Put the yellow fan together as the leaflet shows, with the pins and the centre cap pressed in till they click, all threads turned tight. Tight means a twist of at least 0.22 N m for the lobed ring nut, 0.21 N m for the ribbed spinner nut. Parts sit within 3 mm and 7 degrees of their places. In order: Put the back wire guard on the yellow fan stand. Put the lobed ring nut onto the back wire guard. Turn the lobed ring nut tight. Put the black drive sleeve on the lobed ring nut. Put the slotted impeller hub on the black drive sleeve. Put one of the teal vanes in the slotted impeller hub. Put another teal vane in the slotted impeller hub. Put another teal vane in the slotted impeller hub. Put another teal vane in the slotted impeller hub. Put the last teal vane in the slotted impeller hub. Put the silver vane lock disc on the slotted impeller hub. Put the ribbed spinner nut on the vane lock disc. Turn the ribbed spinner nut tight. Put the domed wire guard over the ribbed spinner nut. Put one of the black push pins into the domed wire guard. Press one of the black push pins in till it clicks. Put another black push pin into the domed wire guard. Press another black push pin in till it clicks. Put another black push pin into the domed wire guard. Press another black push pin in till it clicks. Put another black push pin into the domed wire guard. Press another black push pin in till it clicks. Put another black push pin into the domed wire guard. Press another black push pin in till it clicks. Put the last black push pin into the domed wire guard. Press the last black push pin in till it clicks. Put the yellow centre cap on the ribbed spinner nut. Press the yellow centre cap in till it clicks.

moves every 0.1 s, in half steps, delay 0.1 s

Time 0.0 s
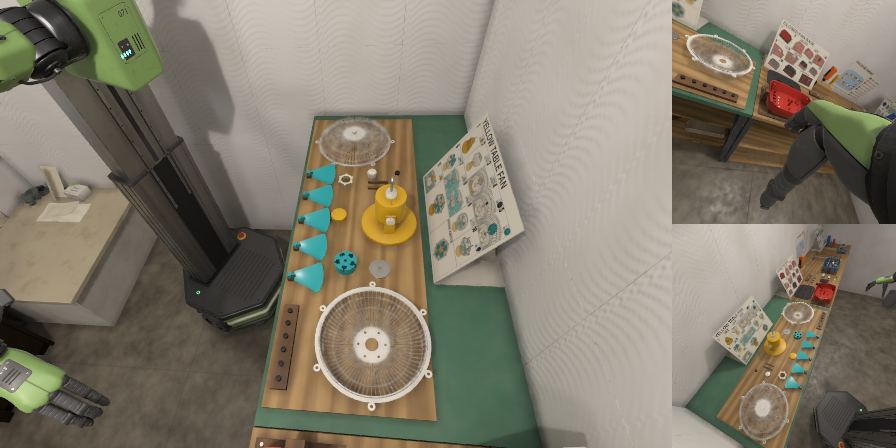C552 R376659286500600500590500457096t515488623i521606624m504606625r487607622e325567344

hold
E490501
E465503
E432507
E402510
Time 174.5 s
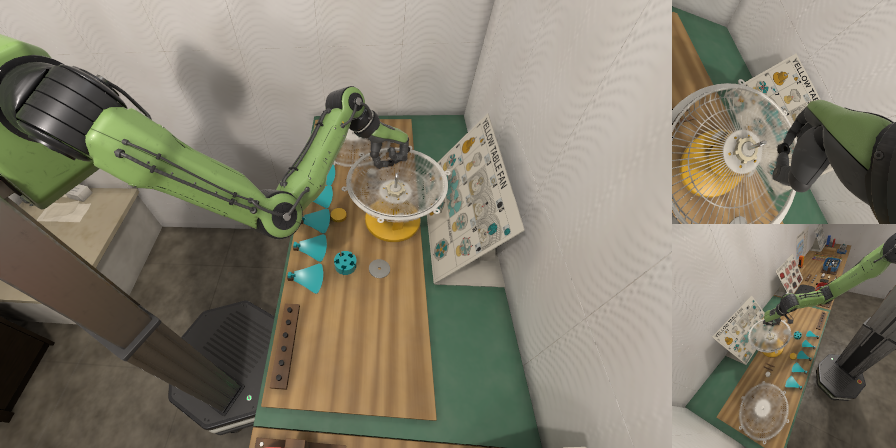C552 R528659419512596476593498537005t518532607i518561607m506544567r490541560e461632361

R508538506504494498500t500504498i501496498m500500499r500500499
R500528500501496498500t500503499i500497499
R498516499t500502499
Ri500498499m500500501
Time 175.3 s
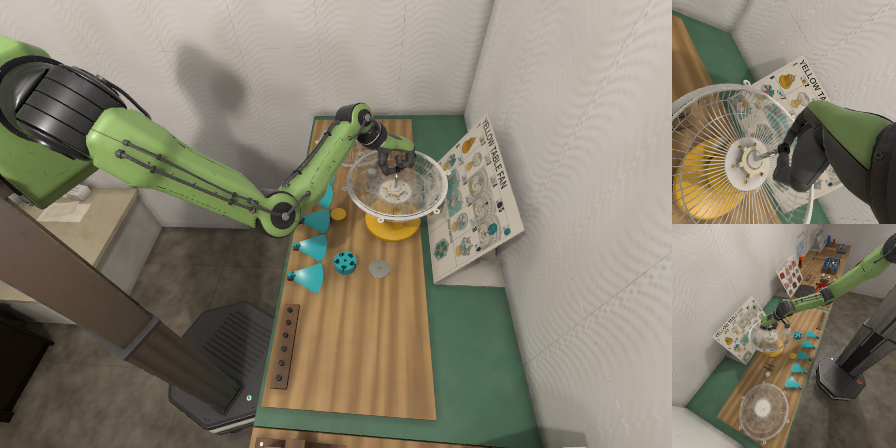C552 R531668421514597480591495540005t517532607i518561607m506544567r490541560e460633361

R502510501500498500500
R502512501500498500500
R500512500500498500500
R500510500500498500500
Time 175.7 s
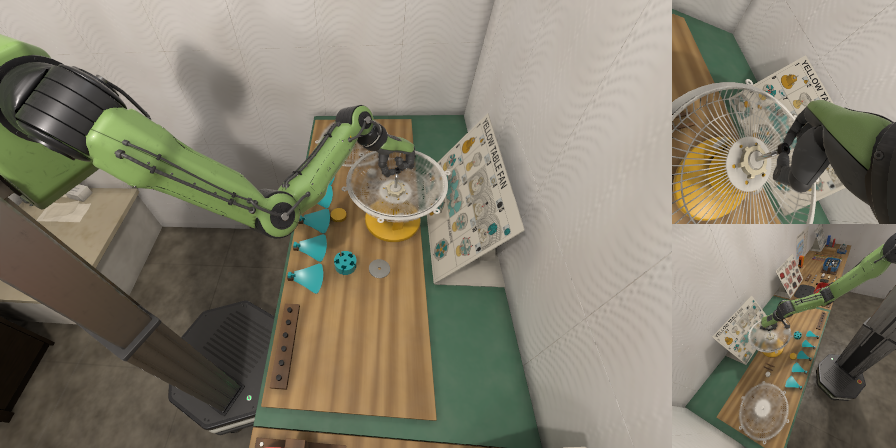C552 R532669422514597480591495542005t517532607i518561607m506544567r490541560e459633361

R500508500
R500508500500498500500
R500508500
hold
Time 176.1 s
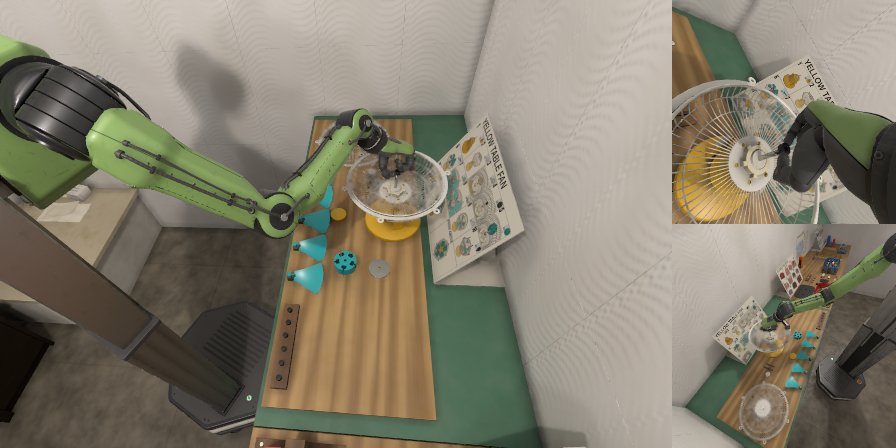C552 R532671422515597480590495543005t517532606i518561607m506544567r490541560e459634361

R500502500
hold
hold
R500502500504506501500
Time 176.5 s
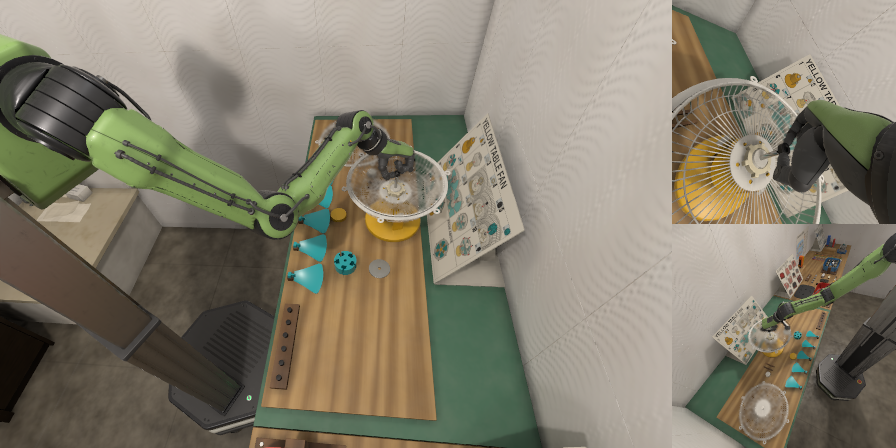C552 R532672422515597480590495543005t517532606i518561607m506544567r490541560e459634361

R500504500509512502500
R501506498510516503500
R501508498512520505500
R500510500516524506500
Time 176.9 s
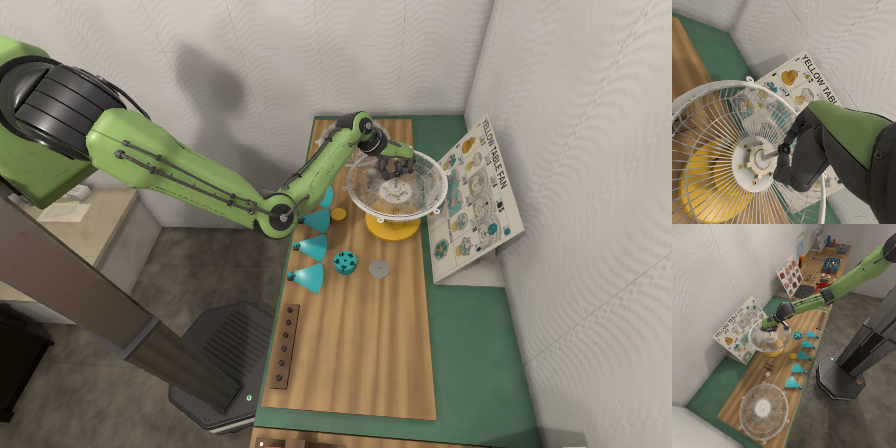C552 R532673422512598484593495536005t517532606i518561607m506544567r490541560e459634361

R500510500519526506500
R500510497519526503500
R500514497516522503500
R501522498512512502500
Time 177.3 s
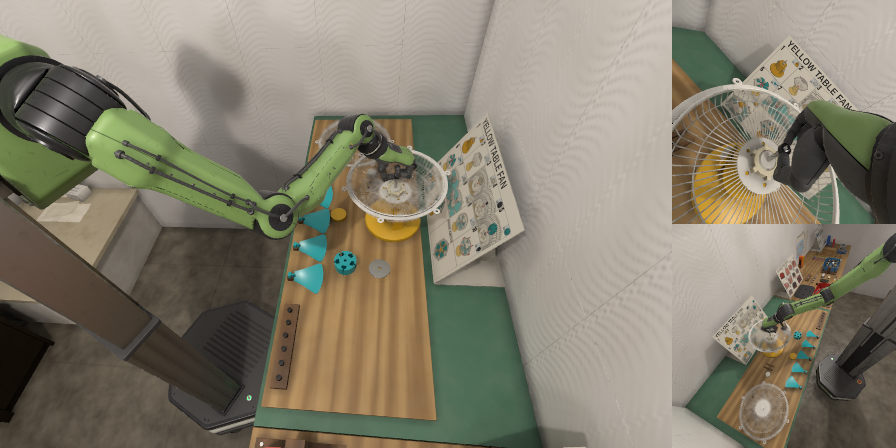C552 R531675422506600495598495518005t517532606i518561607m506544567r490541560e459634361

R500532500507504501500
R500534500503498500500
R502530501500496500500
R502524501500496500500
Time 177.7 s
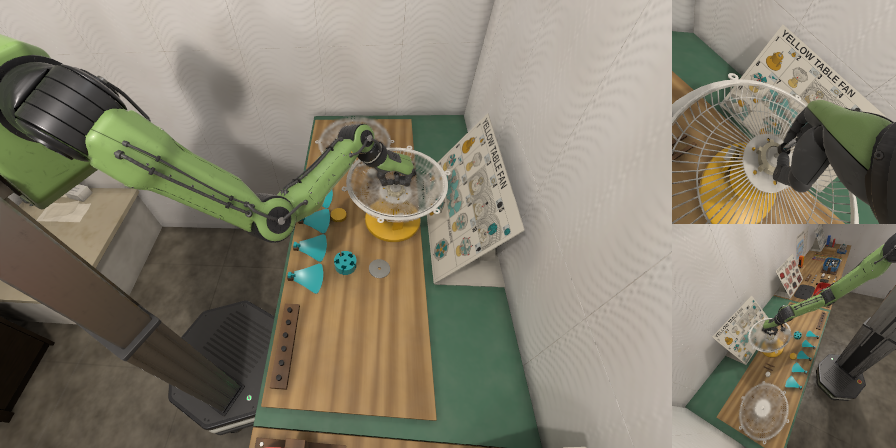C552 R531681422505600501599495513005t517532606i518561607m506544567r490541560e457635360

R500518500500496500500
hold
hold
hold
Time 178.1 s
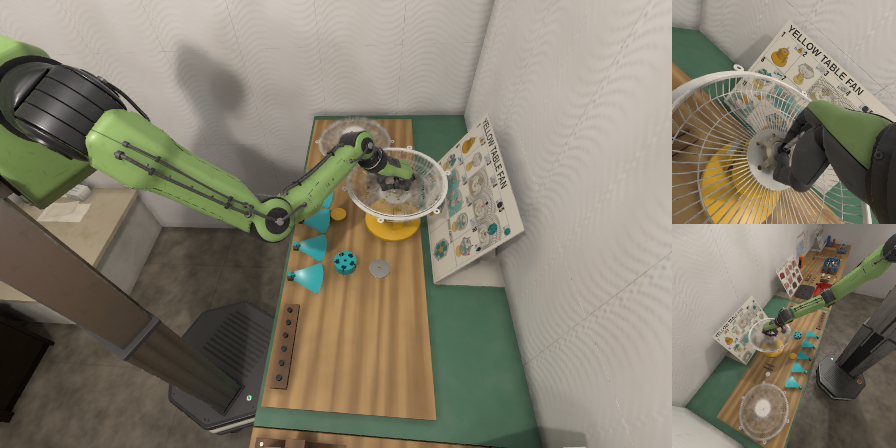C552 R531685422505600501599495515005t517532606i518561607m506544567r490541560e456636360

hold
Rt500501500i500499500
Rt500499500i500501500
Rt500497500i500502500
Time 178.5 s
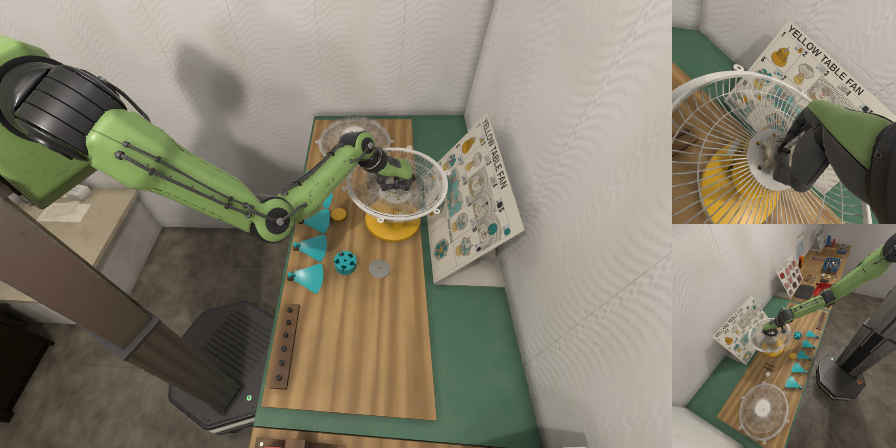C552 R531685422505600501599495515005t517532606i518561607m506544567r490541560e456636360

Rt500496500i500504500
Rt500495502i500505500
Rt500495500i499505500m500500503r500499503
Ri499504500m500499505r500499504
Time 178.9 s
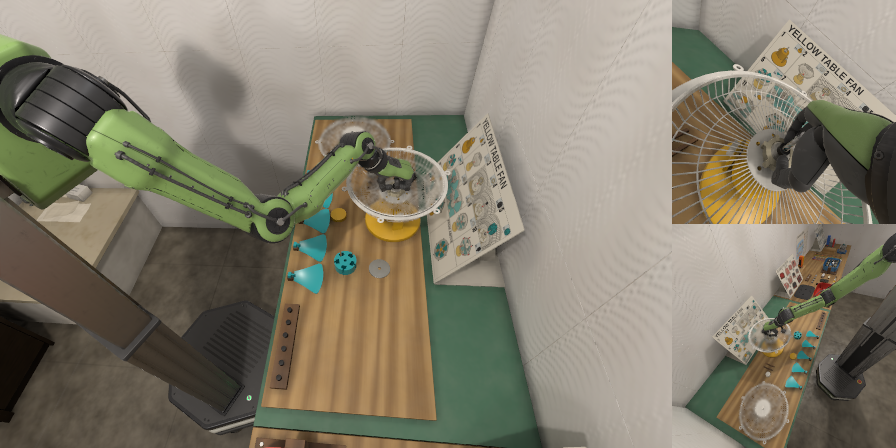C552 R531684422505600501599495515012t517528607i518566607m506544568r490541560e457636360

Rt500496499m500500505r500499504
Rt500499500m500500504r500500503
R500498500r500500502
R500486500500502500500t500501500
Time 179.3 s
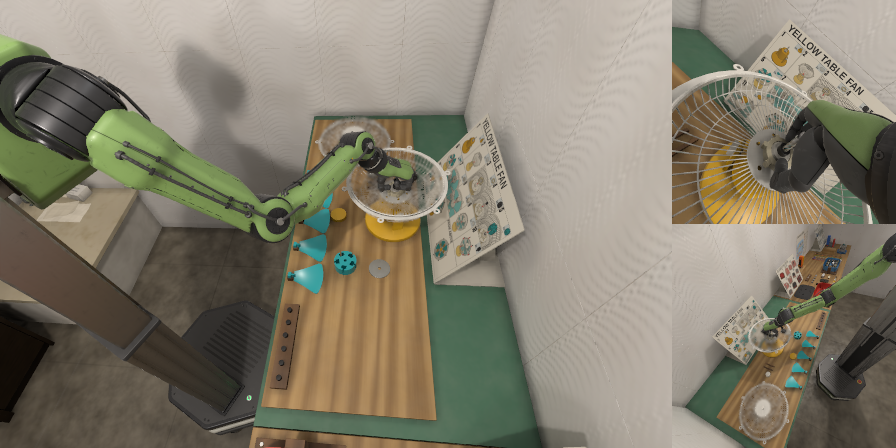C552 R531685422505600501599495515017t517524606i517569607m506544573r490540565e457636360

R500472500
R499460502498502499500
R499454502498504499500
R500444500498506499500
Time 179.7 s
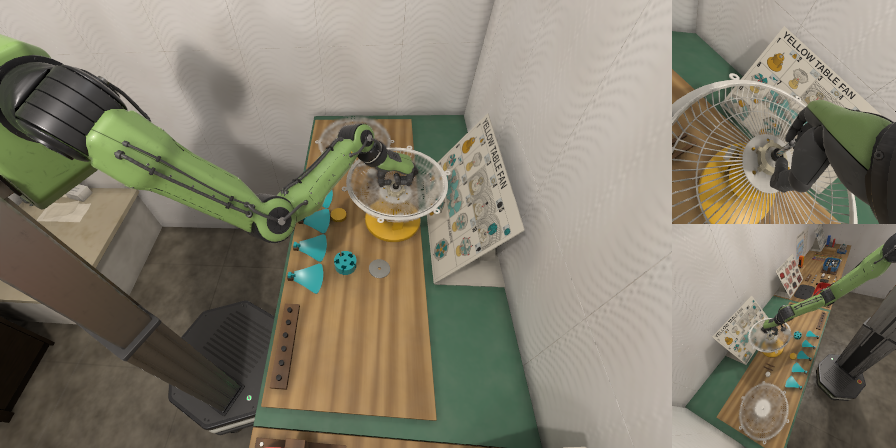C552 R531680422506600500599494514016t517525606i517569608m506544574r490540566e457635360

R500436500498506499500
R500446500498504499500
R499464502498502499500
R500482500
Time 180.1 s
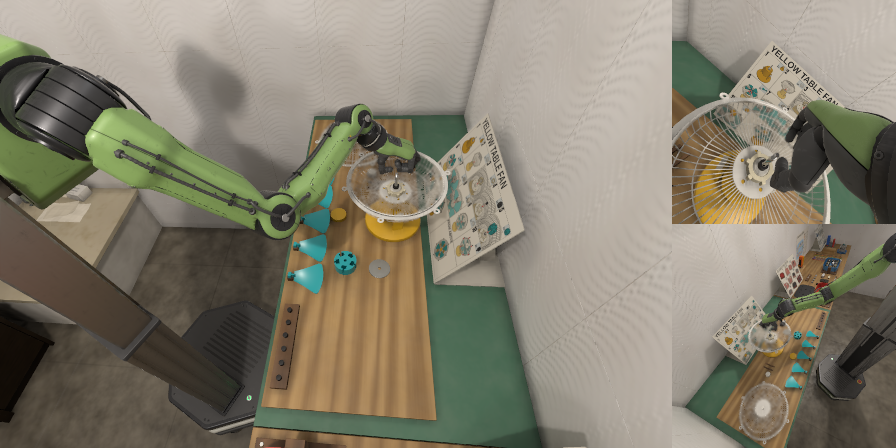C552 R531667422507600499599493510016t517525606i517569608m506544574r490540566e460633360

hold
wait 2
Rt500500501i500501502
Rt500494509i498508511
Rt500481517i497522517
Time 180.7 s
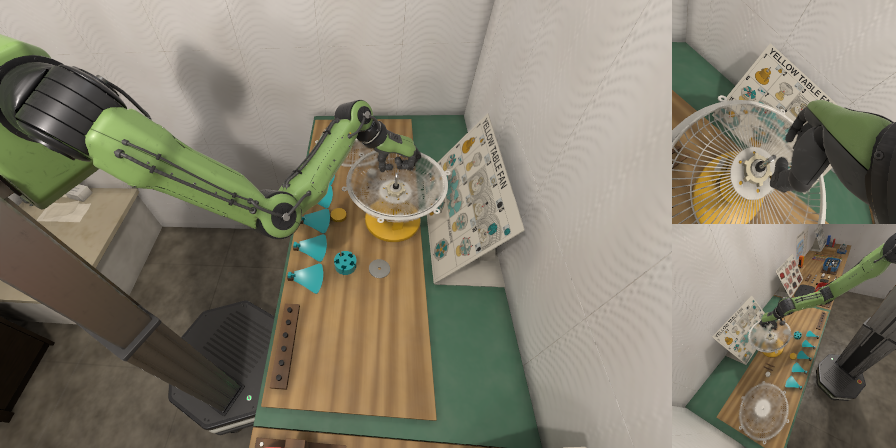C552 R531665422507600498599493509016t517525606i517569608m506544574r490540566e461633360

Rt500470516i498530514
Rt498470508i500524506
Ri501515499
Rt498491498
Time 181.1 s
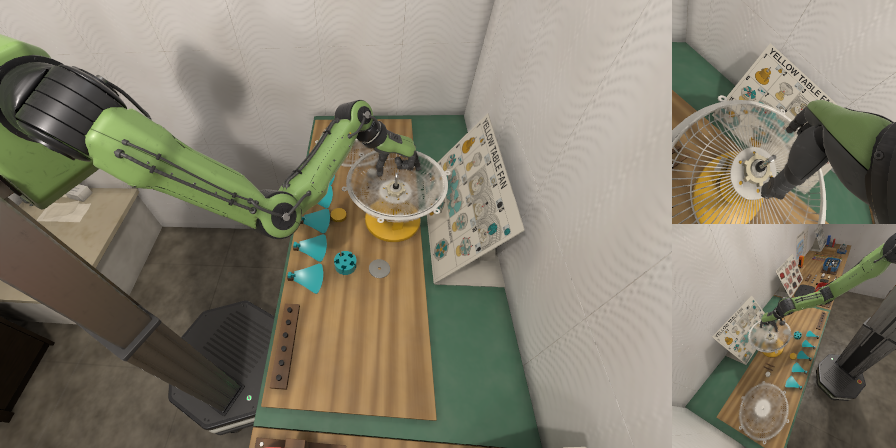C552 R531665422507600498599493509064t516493624i514601625m506544574r490540566e461633360

hold
hold
R489500485498500499500t500508501i500496501
R477500465495498493500t500511502i500489502
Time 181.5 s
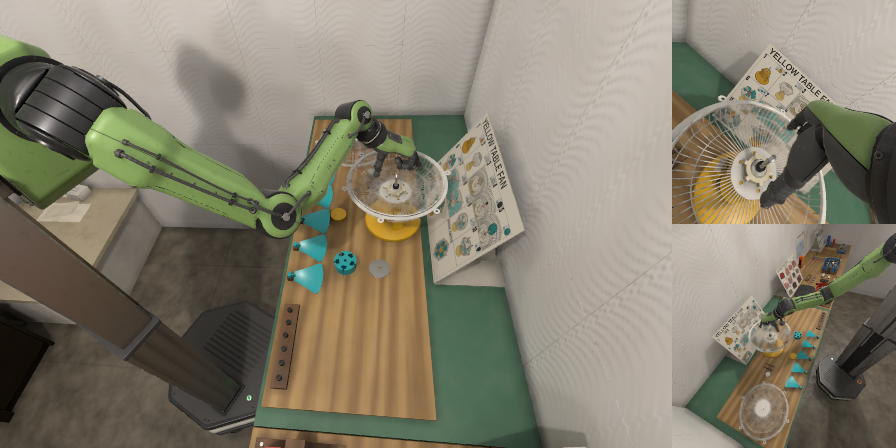C552 R531665422507600498599493509071t515488623i515605624m506544574r490540566e461633360

R462500439491496492500t500510501i500489501
R451500422488494490500i500494500
R443502412485494490500t500502500i500499500
R440506410482492493500t500501500i500499500
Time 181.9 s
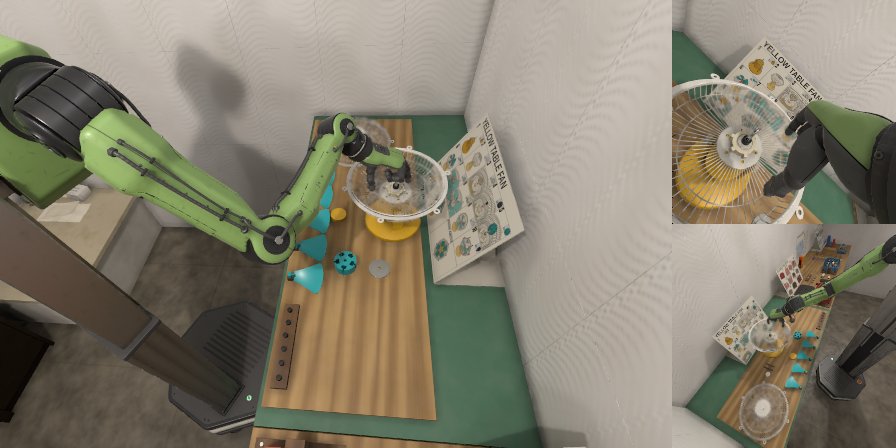C552 R523665408515599492598487514054t515500624i515594625m506544574r490540566e459634346

R439510411481494494500i500499500
R440516413481496497500
R441528418483498501500
R443542425486498507500
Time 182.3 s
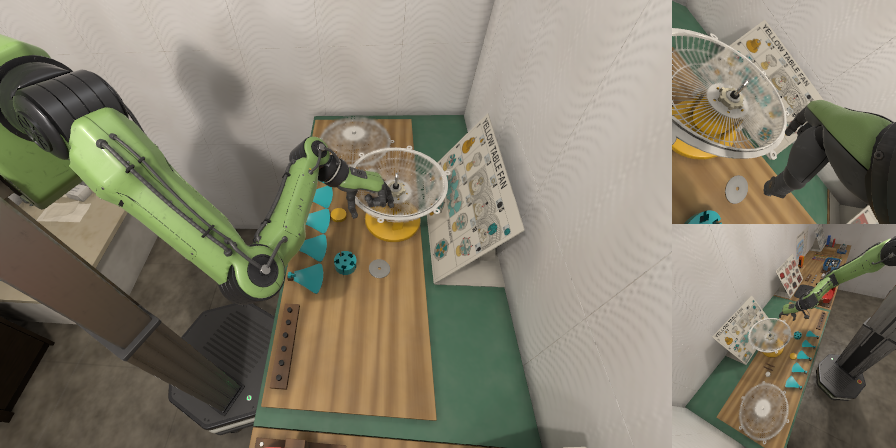C552 R511668388519596480597485519053t515500624i515593625m506544574r490540566e457627323

R447566445495498512500
R455586470505496515500
R461600493514494517500
R468604507520492517500
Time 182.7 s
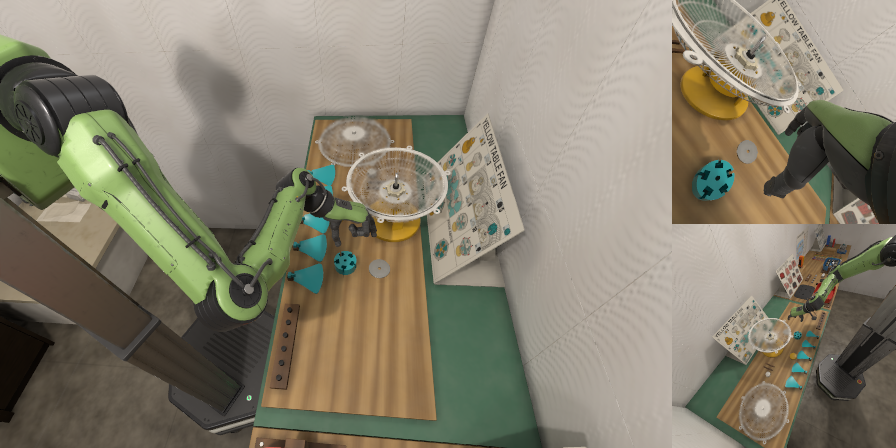C552 R501680378513597478597492522053t515500624i515593625m506544574r490540566e452624311

R473600514524492515500
R476590516524494512500
R483566514519496508500
R489542509515498505500
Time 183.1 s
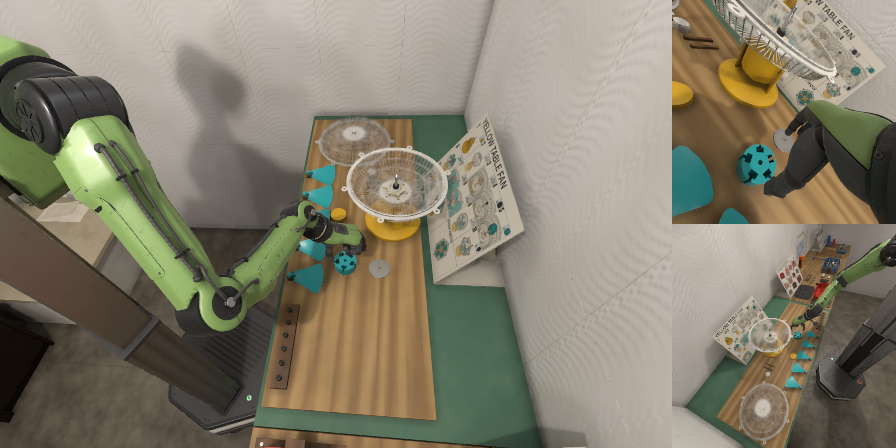C552 R494703381502600495596500526053t515500624i515593625m506544574r490540566e441631311

R496520505
hold
hold
hold
R499512502500496500500
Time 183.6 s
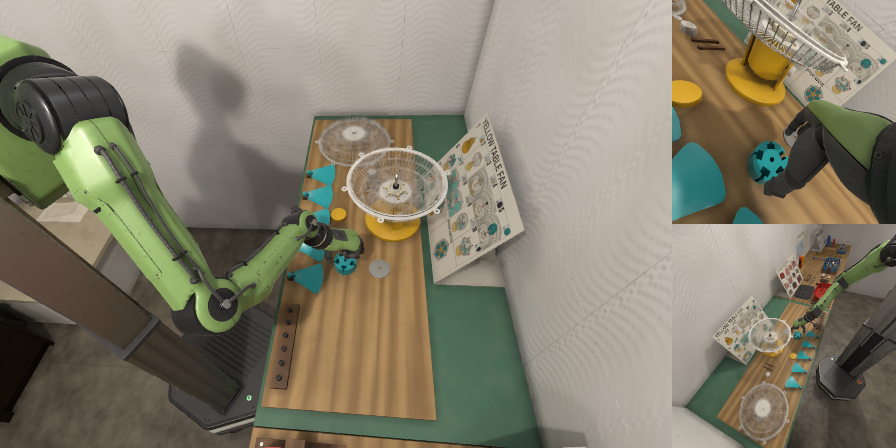C552 R493707382500600500596500527053t515500624i515593625m506544574r490540566e438633312

R496526502500492500500
R497530500500492500500
R500528500500492500500
R500524500500494500500
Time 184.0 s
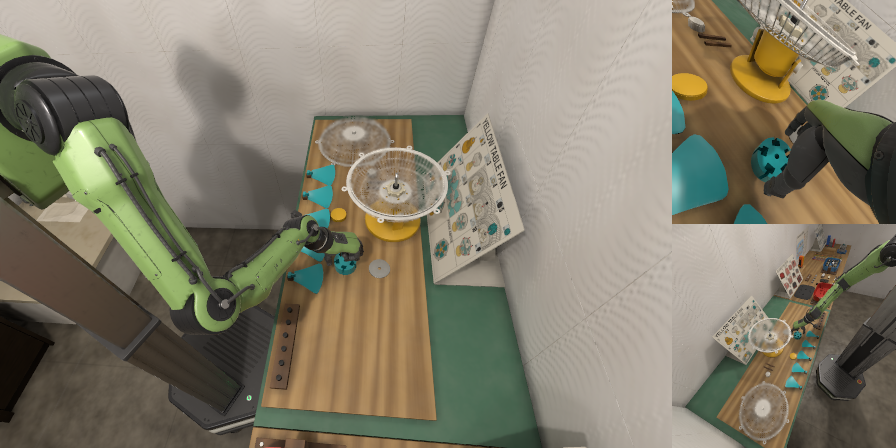C552 R493711382500600500595500531053t515500624i515593625m506544574r490540566e437635313

R499518502500494500500
R499510502
hold
hold
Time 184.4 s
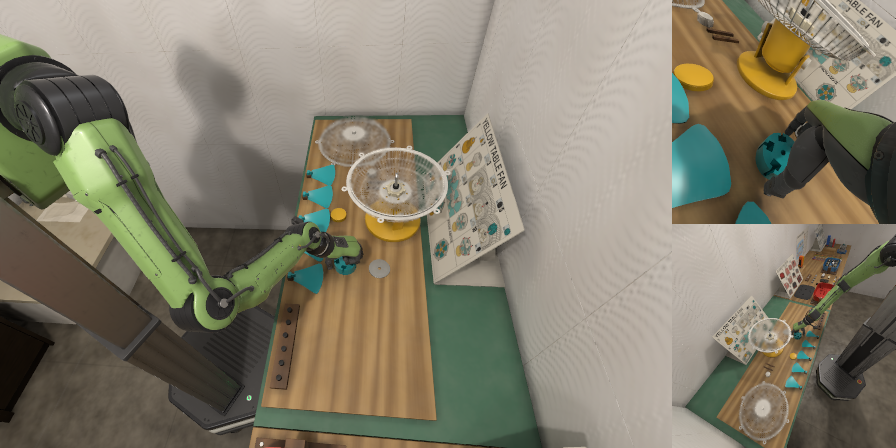C552 R493715382500600500594500535053t515500624i515593625m506544574r490540566e435637315

hold
Rt500505500i500494500
hold
Rt500505500
Rt500505500i500495500
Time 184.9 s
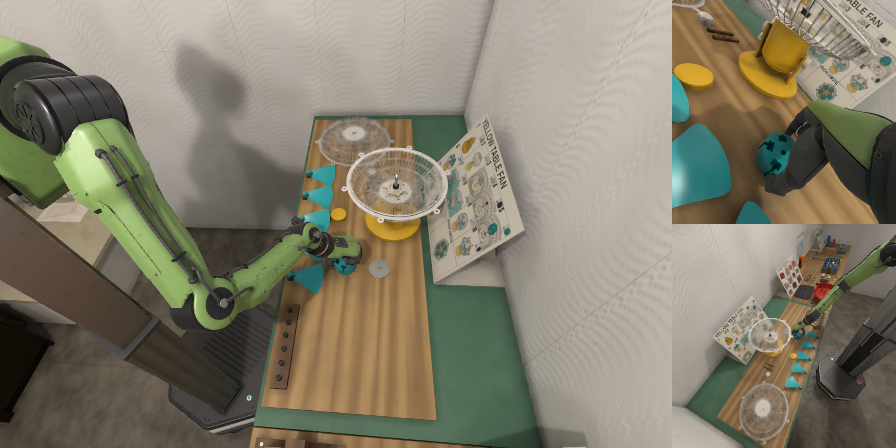C552 R493715382500600500594500535046t515505624i515588625m506544574r490540566e435637315

Rt500505500i500495500
Rt500505500i500495500
Rt500504500i500495500
Rt500504500
Rt500513499i501487499m500500498r500500498
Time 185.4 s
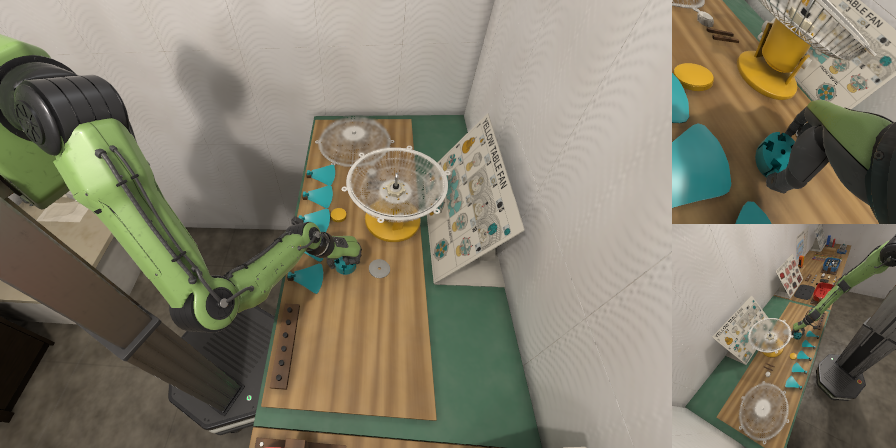C552 R493715382500600500594500535039t515510624i515582625m506544574r490540566e435637315

Rt501521497i502480497m500500497r500500497
Rt501522497i502479496m500500497
Rt502522497i502478496m500500497r500500497
R500494500500502500500t502522496m500500497r500500497
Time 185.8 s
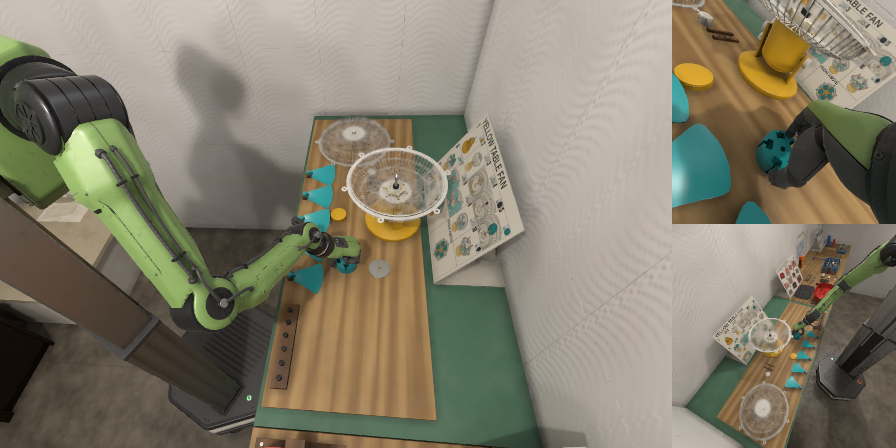C552 R493715382500600500594500535031t515515624i515577625m506544571r490540563e435637315

R500484500500504500500m500500497
R500474500500506500500m500500497r500501497
R500470500500508500500i502478495m500500497
R498470499500510500500
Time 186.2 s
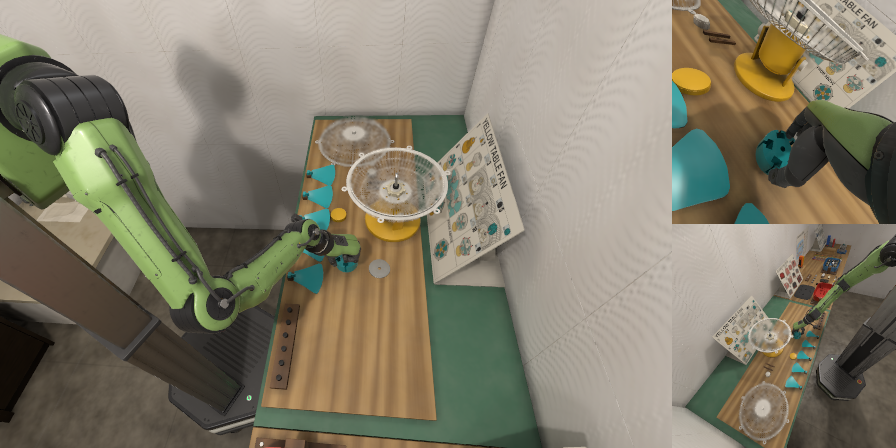C552 R493712382500600500595500533030t515515624i515577625m506544568r490541560e436635314

R498474499500510500500m500500497r500501498
R500482500
hold
R499498502t501521496m500501498r500501498
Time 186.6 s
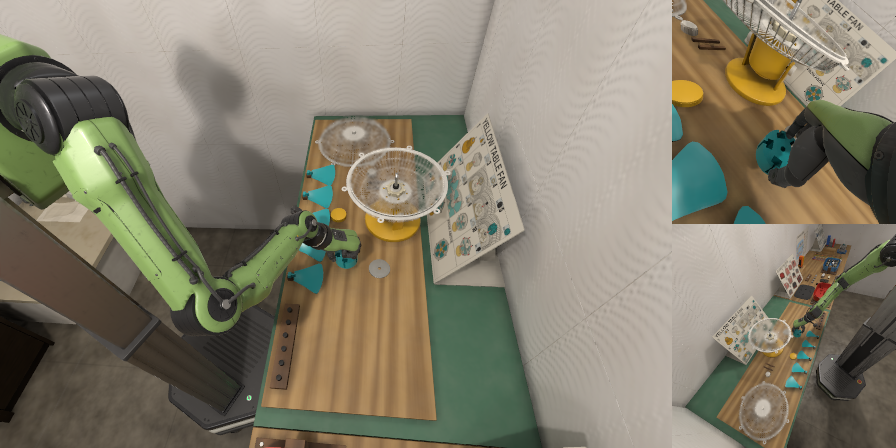C552 R493707382500600500596500527030t515515624i514577625m506544564r490542557e438633312

hold
hold
R500484500496502499500
R501466498490502497500
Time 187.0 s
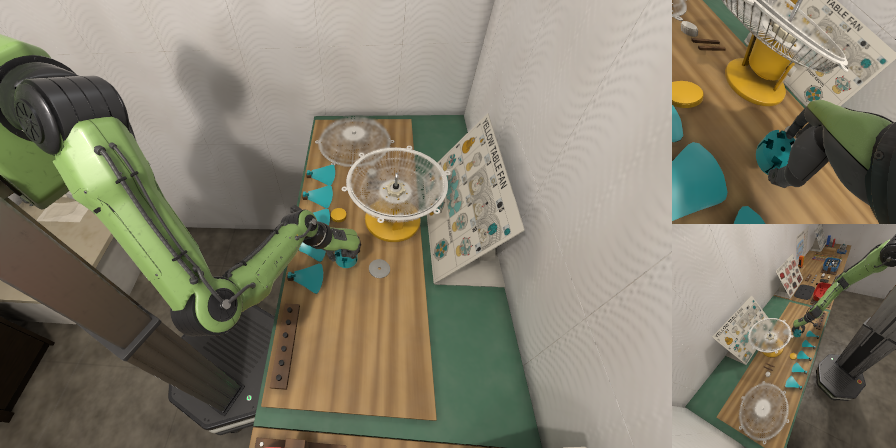C552 R493707382500600500596500527031t515515624i514577625m506545563r490543555e438633312

R503442500484500494500
R502424501481500492500
R503408503479500490500
R506402505478502489500
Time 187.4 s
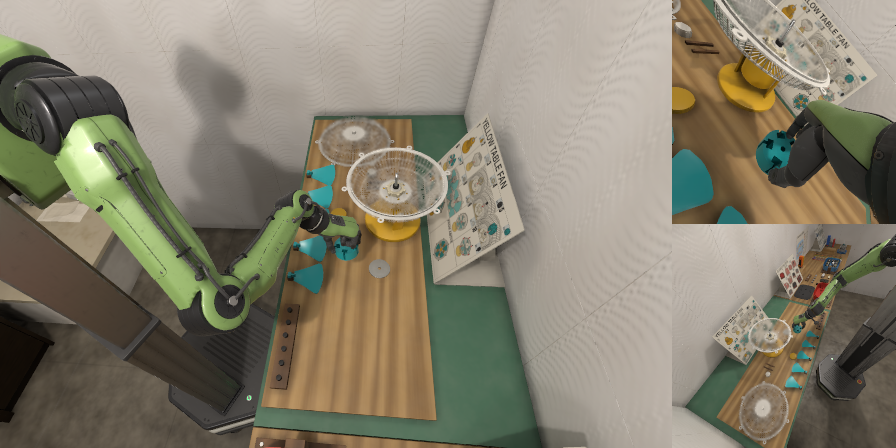C552 R494693381505599488597499526031t515515624i514577625m506545563r490543555e442631311

R511400509481504489500
R517400517486506488500
R529408527493510489500
R542422541501514490500
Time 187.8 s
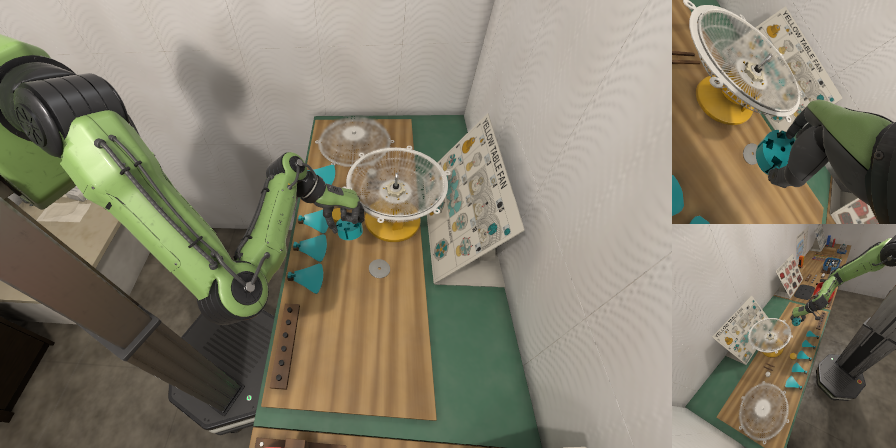C552 R497672384513596476597493523031t515515624i514577625m506545563r490543555e451627315

R554438557510518495500
R562452566515520497500t500521496i503478495
R567462570518520500500
R568466571519520503500
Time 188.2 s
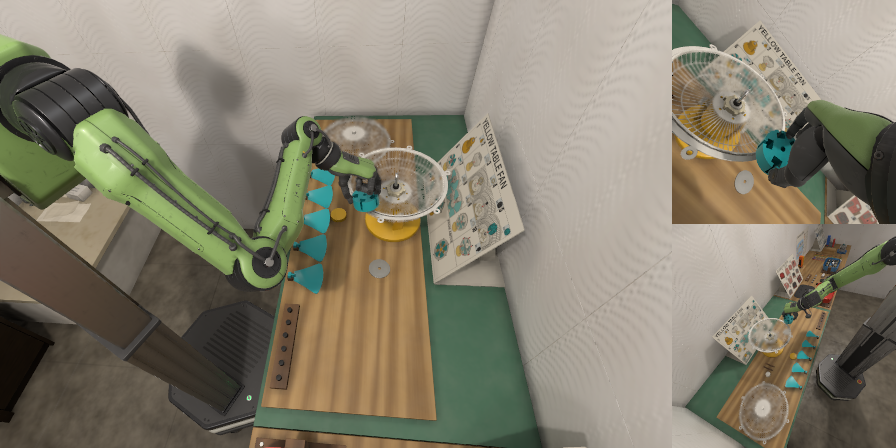C552 R507660394513597481599489511031t515515624i514577625m506545563r490543555e456631330

R565468571519518506500
R564470573519516508500
R564480573519514508500
R559492569516512509500
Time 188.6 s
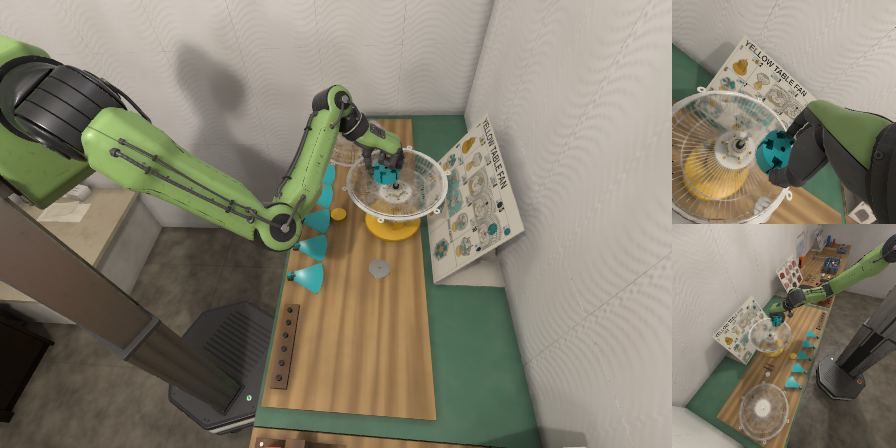C552 R522653413506600494600494495031t514515624i515577625m506545563r490543555e461632352

R542516546510504506500
R522534524506498502500
R506538505
R501528498501498498500
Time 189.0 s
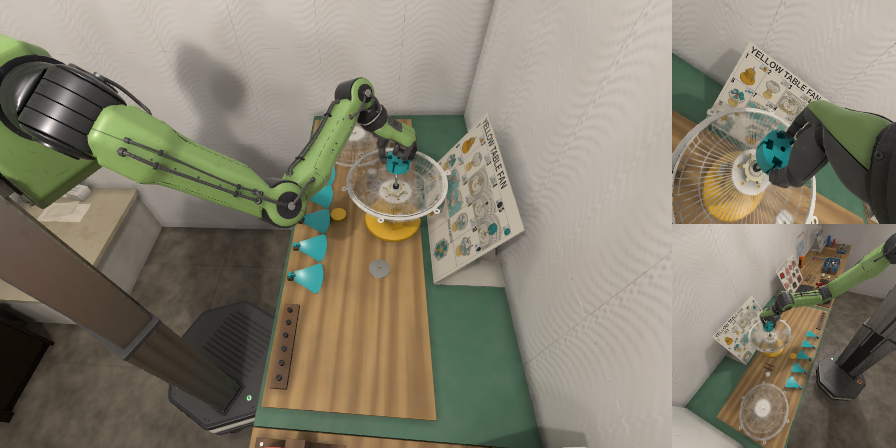C552 R530657422501600501600499492031t514515624i515577625m506545563r490543555e463629365

R498516499500498500500
hold
hold
hold
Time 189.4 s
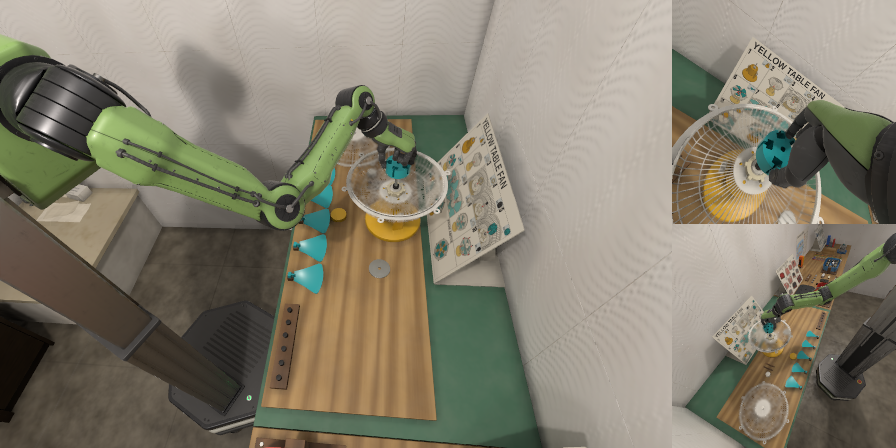C552 R530660422501600501600500493031t514515624i515577625m506545563r490543555e462630364

R500506500501498498500
R500512500
R499514502500498500500
R499512502
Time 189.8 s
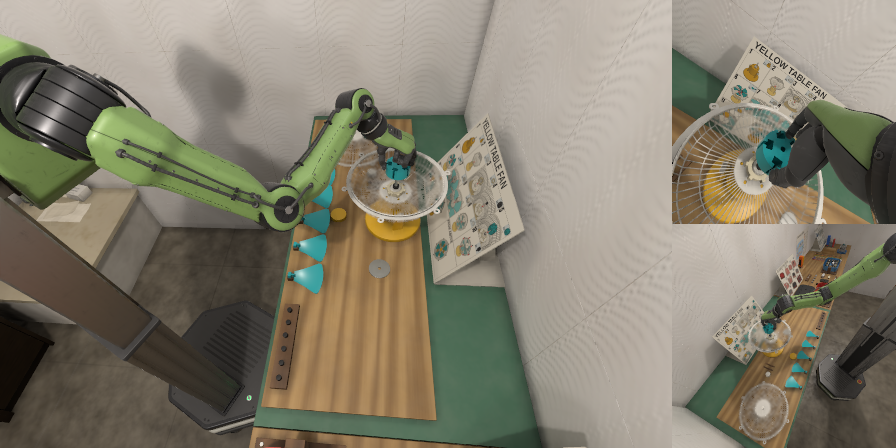C552 R530662422501600502600499494031t514515624i515577625m506545563r490543555e462631364

R499510502500498500500
R498508499
R498508499
R500506500
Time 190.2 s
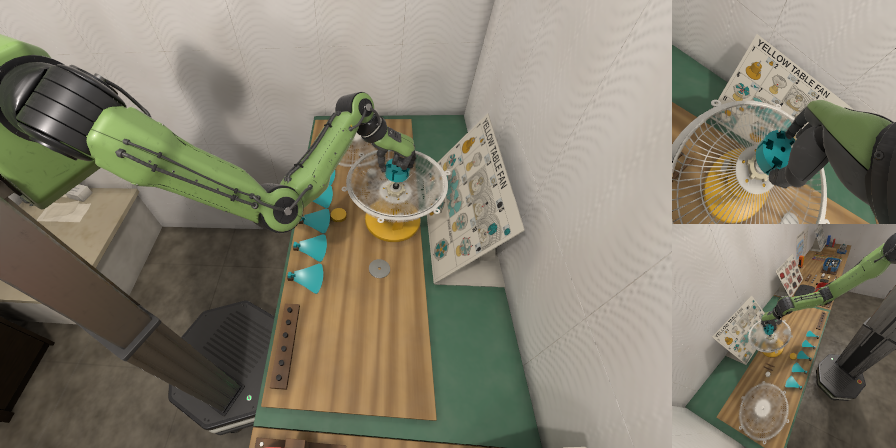C552 R530664422501600502600499495031t514515624i515577625m506545563r490543555e461632363

hold
R499500502
hold
R500500500
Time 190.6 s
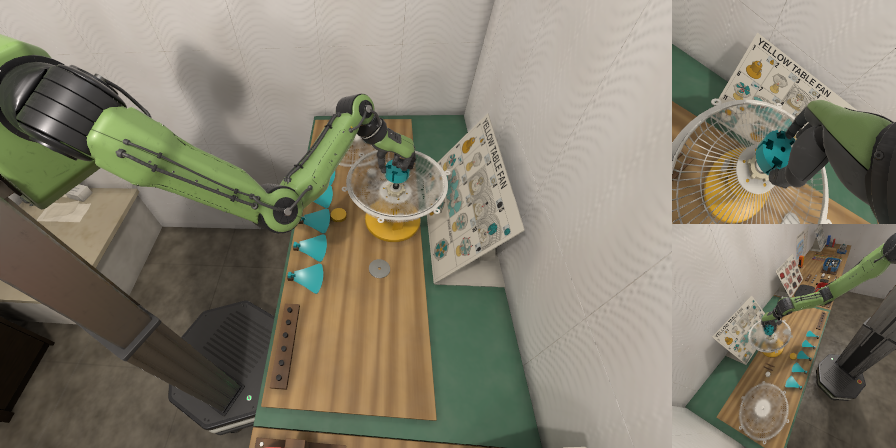C552 R530665422501600502600499495031t514515624i515577625m506545563r490543555e461632363

R500502500
R500512500500498500500t502522496
R500522500500496500500
R500530500500494500500
R500532500500494500500
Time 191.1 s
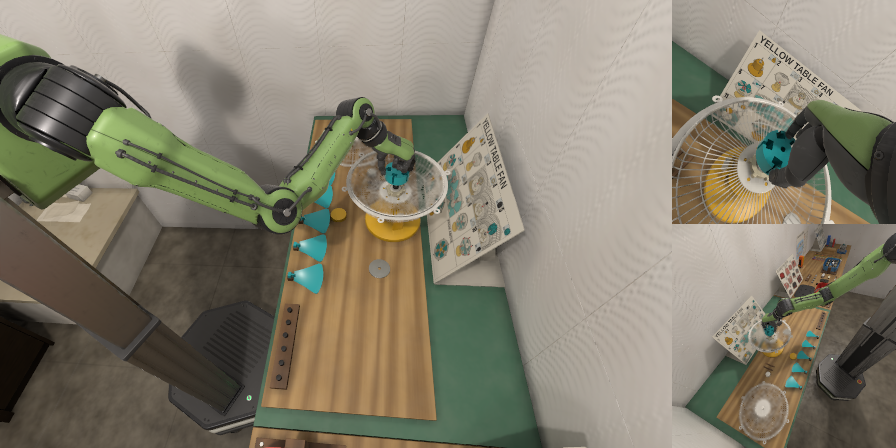C552 R530667422501600502600499497031t514515624i515577625m506545563r490543555e460632363

R500528500500494500500
R500522500
R500516500500498500500
R500510500
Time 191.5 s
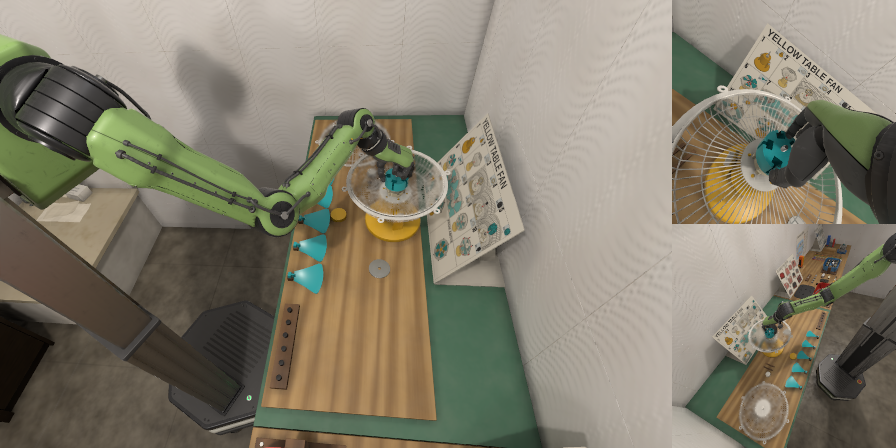C552 R530673422501600502600499500031t514515624i515577625m506545563r490543555e459634362

R500506500
hold
hold
Rt502517497i502484497
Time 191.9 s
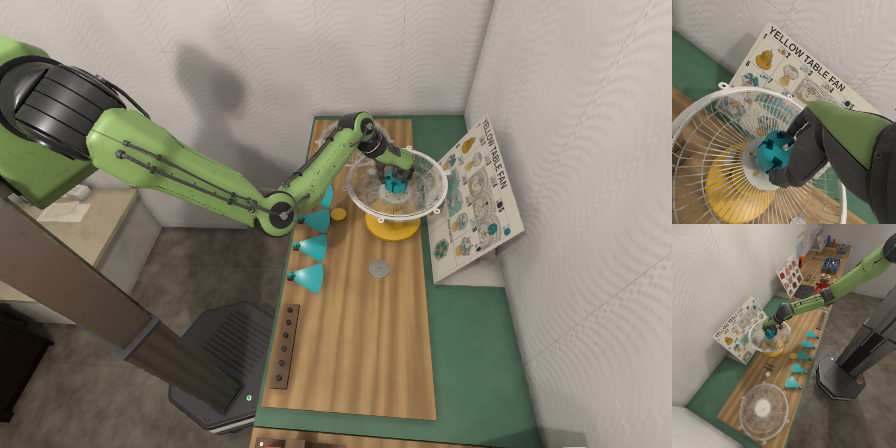C552 R530675422501600502600499501031t514515624i515576625m506545563r490543555e459634362

Rt501506500i501494500
Rt500499500i500501500
Rt500498500i500502500
Rt500497500i500503500
Rt500496500i500504500
Rt500489500i500513500m500499505r500498505
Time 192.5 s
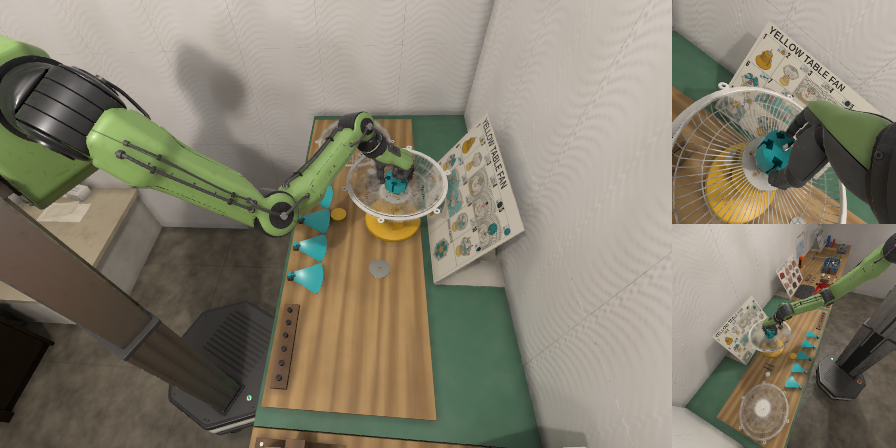C552 R530675422501600502600499501035t514512624i515579625m506545563r490543555e459634362

Ri500514500m500499506r500499505
Ri500509500m500500506r500499505
Rt501497500m500500506r500499506
R499498502m500500506
